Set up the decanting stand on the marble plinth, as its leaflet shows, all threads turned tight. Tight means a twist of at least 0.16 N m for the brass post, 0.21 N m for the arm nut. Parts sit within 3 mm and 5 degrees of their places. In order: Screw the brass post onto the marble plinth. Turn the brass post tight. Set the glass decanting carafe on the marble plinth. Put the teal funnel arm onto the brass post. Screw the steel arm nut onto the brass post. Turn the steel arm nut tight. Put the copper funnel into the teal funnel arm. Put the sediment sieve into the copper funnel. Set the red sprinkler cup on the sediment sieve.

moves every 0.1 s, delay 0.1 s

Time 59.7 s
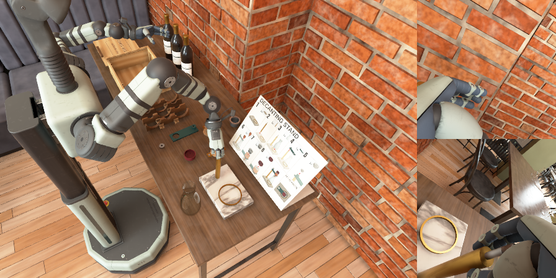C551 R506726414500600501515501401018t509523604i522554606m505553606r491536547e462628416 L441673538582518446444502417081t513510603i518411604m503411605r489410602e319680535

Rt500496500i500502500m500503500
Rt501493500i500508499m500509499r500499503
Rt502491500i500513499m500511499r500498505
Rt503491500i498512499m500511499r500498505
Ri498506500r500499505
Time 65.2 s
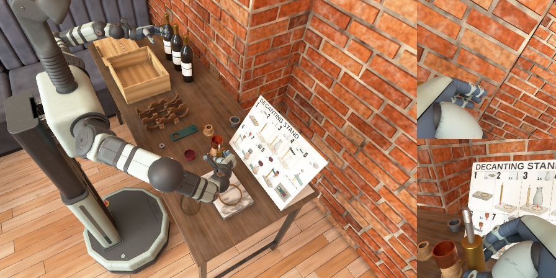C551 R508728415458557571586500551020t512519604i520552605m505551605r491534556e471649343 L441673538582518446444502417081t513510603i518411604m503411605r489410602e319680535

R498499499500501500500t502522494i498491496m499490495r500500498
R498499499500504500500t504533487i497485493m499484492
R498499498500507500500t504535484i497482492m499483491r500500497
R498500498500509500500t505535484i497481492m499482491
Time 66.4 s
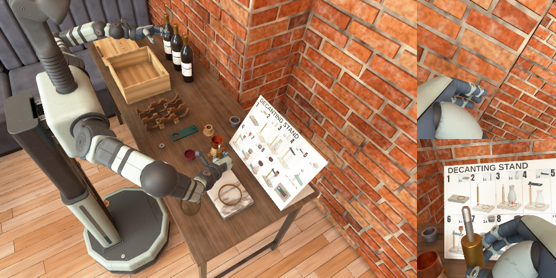C551 R507728414482558580598500522014t511524604i521551606m504550606r491534549e467647338 L441672537582518446444502417081t513510603i518411604m503411605r489410602e319680535

R498501500501509500500t506525491i497483493m502485492r500501499
R499502499500507500500t508528488i499481491m504483490r500501499
R499501499500505500500t508531486i499479490m503481489
R499500500500504500500t507533485r500501499
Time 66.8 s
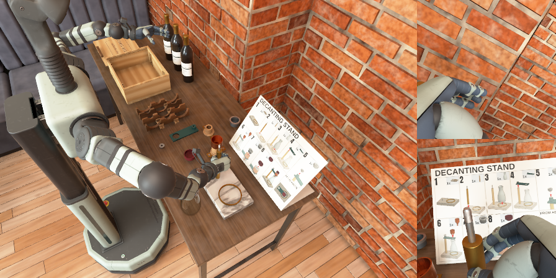C551 R507728414490557581599501511014t510524604i518551606m505550606r491535548e467647338 L441672538582518446444502417081t513510603i518411604m503411605r489410602e319680535

R498500501500504499500
R498500501500504499500e499504496
R499500501500504500500
R499500501500503500500
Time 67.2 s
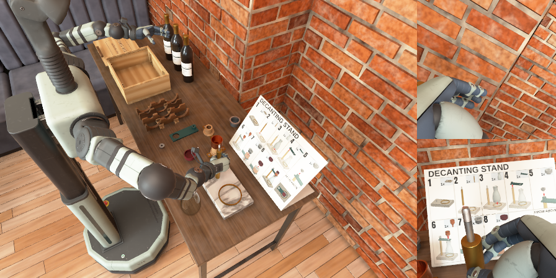C551 R507728414495558582600500506014t510524604i520551606m504550605r491536547e466648337 L441672538582518446444502417081t513510603i518411604m503411605r489410602e319680535

R499500501500503500500
R499500501501504499500
R498500501501504499500
R498500502500504500500
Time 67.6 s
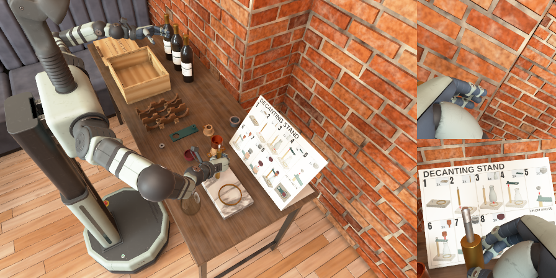C551 R507728414499557582600500501014t510524603i520551606m504550605r491536547e466648336 L441672537582518446444502417081t513510603i518411604m503411605r489410602e319679535

R499500502500503500500
hold
hold
R499499500500500500500
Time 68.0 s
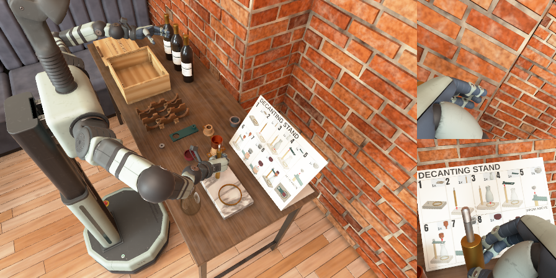C551 R507728414501557582600501498014t510524603i520551606m504550606r491536547e466648336 L441672537582518446444502417081t513510603i518411604m503411605r489410602e319679535

Rt509532485i496478489m500481488
hold
hold
R499499501
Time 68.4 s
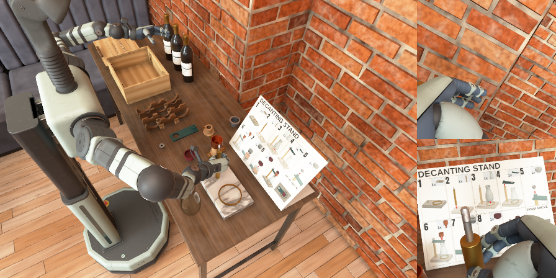C551 R507728414500558582600502498014t511524603i521551606m505550606r491536547e466648336 L441672538582518446444502417081t513510603i518411604m503411605r489410602e319679535

R499499500500500500500
hold
hold
hold
hold
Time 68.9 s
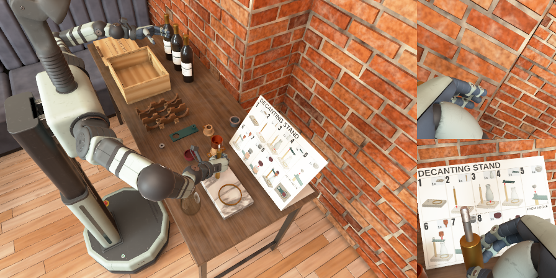C551 R507729414500558581600502499014t511524603i522551606m505550606r491536547e466647336 L441672538582518446444502417081t513510603i518411604m503411605r489410602e319680535

Rt505519494i496487495m499489494
Rt500502500i500499500m500499500
Rt500499500i500501500m500501500
hold
Rt500499499i500500499m500501499
Ri500500499
Rt501496500i500504500m500505500
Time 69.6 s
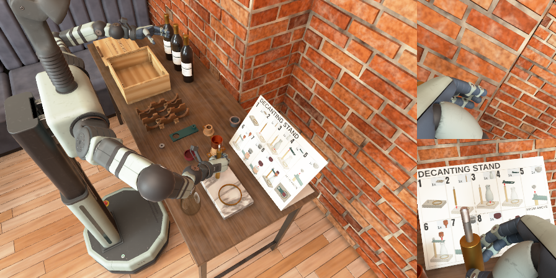C551 R507728414500558581600502498018t510522603i522553606m505552606r491536547e466648336 L441672538582518446444502417081t513510603i518411604m503411605r489410602e319680535

Rt502492501i500510500m500511500r500499504
Rt502491501i499510500r500497505
Rt501495501i499506500r500498506
Rt501500501i499502500r500499505
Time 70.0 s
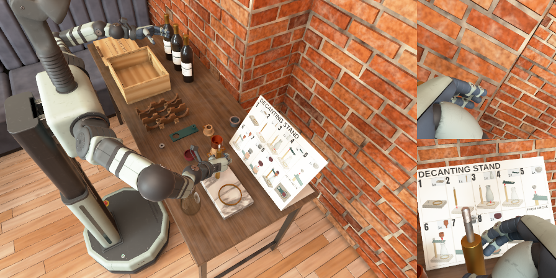C551 R507728414500558582600502498035t512514604i521562606m505562605r492534551e466648336 L441672538582518446444502417081t513510603i518411604m503411605r489410602e319680535

Rt500502500i499500500
Rr500500502
hold
Rt500501500r500500501
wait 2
R499498496500501499500t500497500i500503500m500503500
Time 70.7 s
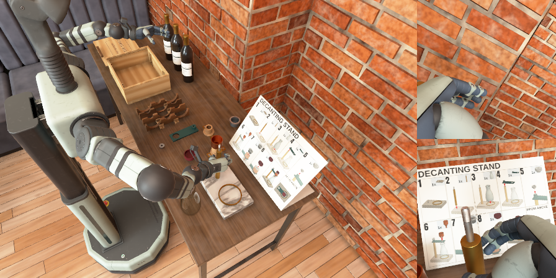C551 R507728414500558582600502498034t512516604i520563606m505563605r491534555e466648336 L441672538582518446444502417081t513510603i518411604m503411605r489410602e319680535

R498496492t500493500i500507500m500507500
R498493482501501499500t500490500i500510500m500510500
R498489475t500488500i500511500m500511500
R498481479t500488500i500511500m500511500
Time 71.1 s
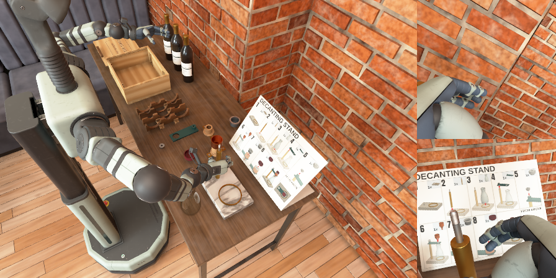C551 R507727409502557582600500497050t512509604i520571606m505571605r491534555e464646335 L441673538582518446444501417081t513510603i518411604m503411605r489410602e319680535

R498476487t500490500i500509500m500509500e493469511
R498479495e497472515
R499485499e500481514
R499493500
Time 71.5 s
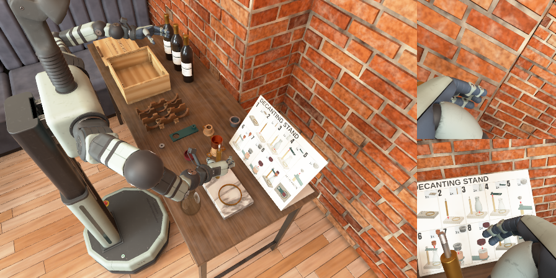C551 R507718405502557582600501497072t512497604i520582606m505581606r491534555e461635338 L441672538582518446444502417081t513510603i518411604m503411605r489410602e319680535

hold
hold
hold
hold
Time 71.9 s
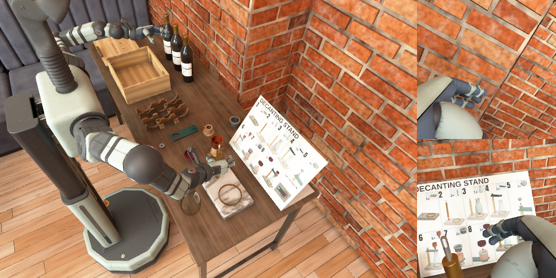C551 R507717404502557582600501497072t512497604i520582606m505581605r491534555e461633339 L441672538582518446444502417081t513510603i518411604m503411605r489410602e319680535

B494503500
B484508500
R497498499 B472514500
B462520500
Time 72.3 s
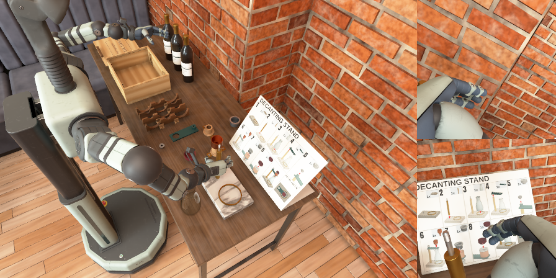C551 R502718404502557582600501497072t512497604i520582606m505581605r491534555e454633339 L436673537582519446444501417081t513510603i518411604m503411605r489410602e312680535

B453524500
B446528500
B443530500
B442531500
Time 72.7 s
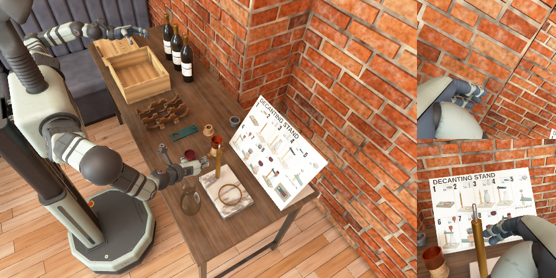C551 R479717403502557582600501497072t512497604i520582606m505581605r491534555e436633338 L413672536582518446444502417081t513510603i518411604m503411605r489410602e295680534

B443529501
B445528501
B451525500
B460521500
